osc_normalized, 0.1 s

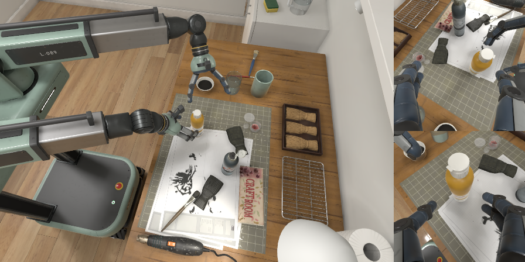R 613 212 118, 40 47 -79, 76 -64 0, 80, tips 0 -49 145, 12 48 147, -12 48 147. L 680 325 185, 32 -56 -77, -90 -43 -6, 126, tips 0 75 145, 12 -74 147, -12 -74 147. Camera 734 -198 875, -9 46 -88, 98 19 0

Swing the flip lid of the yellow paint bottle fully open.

[0.006, 0.006, -0.007, 0.000, 0.000, 0.000, -0.25, 0.000, 0.013, 0.000, 0.000, -0.008, 0.000, 0.000, -0.008, 0.000, 0.000, 0.000, 0.000, 0.000, 0.000, 0.000, -1.00, 0.000, 0.000, 0.000, 0.000, 0.000, 0.000, 0.000, 0.000, 0.000]
